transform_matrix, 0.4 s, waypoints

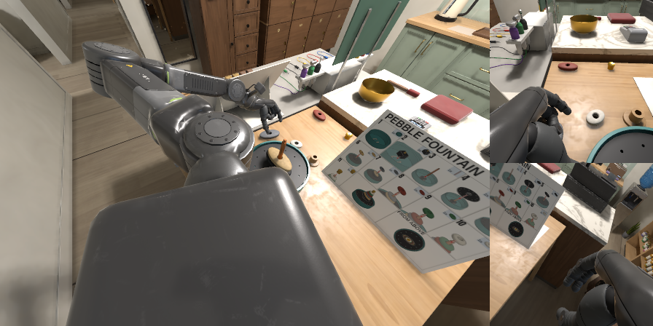R 349 -299 304, -4 13 -99, 94 33 0, 30, tips 15 24 124, 24 69 125, 6 70 125, -10 40 66, -22 40 60. L 253 518 136, 33 -48 -82, -82 -58 1, 51, tips 15 -2 125, 15 -92 126, 6 -44 74, -10 -41 65, -22 -40 58. Base. Head 75 56. Camera 7 69 602, 15 53 -83, 96 -26 0
right matrix: -0.331 0.943 -0.043 0.349 0.933 0.333 0.134 -0.299 0.141 0.004 -0.990 0.304; gripper: 0.030; thumb: 0.015 0.024 0.124; index: 0.024 0.069 0.125; middle: 0.006 0.070 0.125; ring: -0.010 0.040 0.066; little: -0.022 0.040 0.060
left matrix: 0.475 -0.817 0.326 0.253 -0.663 -0.577 -0.477 0.518 0.578 0.011 -0.816 0.136; gripper: 0.051; thumb: 0.015 -0.002 0.125; index: 0.015 -0.092 0.126; middle: 0.006 -0.044 0.074; ring: -0.010 -0.041 0.065; little: -0.022 -0.040 0.058
base: 0.000 0.000 0.000
head: 1.305 0.983

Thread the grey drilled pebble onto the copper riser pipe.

right matrix: -0.331 0.943 -0.045 0.348 0.933 0.334 0.134 -0.299 0.141 0.002 -0.990 0.304; gripper: 0.031; thumb: 0.015 0.023 0.124; ring: -0.010 0.040 0.065; little: -0.022 0.040 0.059
left matrix: 0.684 -0.450 0.573 0.269 -0.347 -0.893 -0.287 0.583 0.641 -0.002 -0.767 0.050; thumb: 0.015 -0.001 0.125; ring: -0.010 -0.041 0.066; little: -0.022 -0.039 0.059
